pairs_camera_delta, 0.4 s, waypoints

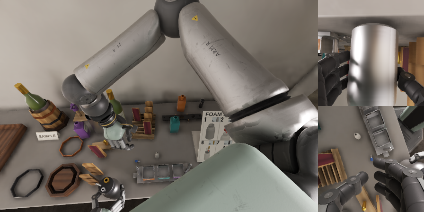R -129 147 565, 25 66 70, -23 75 -62, 8, tips 0 -14 145, 23 12 147, 0 12 147, -23 12 147. L -205 372 608, 12 -44 89, -99 -11 8, 67, tips 0 45 145, 23 -39 147, 0 -39 146, -23 -37 146. Base. Head -30 50. Camera 780, 0 -64 -77

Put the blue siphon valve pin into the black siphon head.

R: rotation rx=+0.0 ry=-0.4 rz=-0.7 grip=-1 thumb thumb_x=+0 thumb_y=+0 thumb_z=+0 index index_x=+0 index_y=+0 index_z=-1 middle middle_x=+0 middle_y=+0 middle_z=+0 ring ring_x=+0 ring_y=+0 ring_z=+0 | L: position x=+2 y=-2 z=+1 rotation rx=+0.1 ry=+0.2 rz=-0.3 grip=-15 thumb thumb_x=+0 thumb_y=-31 thumb_z=-5 index index_x=+0 index_y=+17 index_z=-3 middle middle_x=+0 middle_y=+17 middle_z=-2 ring ring_x=+0 ring_y=+16 ring_z=-3 | base forward=+0 left=+0 turn_left=+0.0 | head pan=+0.3 tilt=+0.0
